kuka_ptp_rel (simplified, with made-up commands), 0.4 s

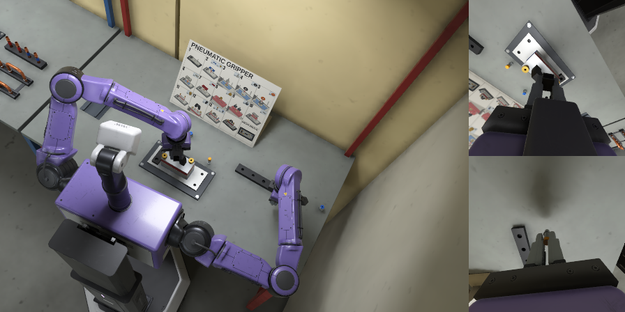R joints 119 97 67 120 49 119 74, 383 -432 101, 0 0 -100, -100 2 0, 12. L joints 142 11 67 110 -18 -81 -47, 338 -35 197, -1 0 -100, -53 85 0, 19. Torso joints 690. Base. Camera -275 -341 1547, 46 8 -88, 40 -91 13

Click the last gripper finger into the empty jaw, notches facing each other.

R: PTP_REL {A1 -0.01, A2 0.00, A3 -0.04, A4 -0.03, A5 0.02, A6 -0.07, A7 0.01}
R: GRIP(0.4)
L: PTP_REL {A1 6.36, A2 -2.89, A3 -10.00, A4 0.45, A5 4.67, A6 7.42, A7 23.50}
L: GRIP(0.4)
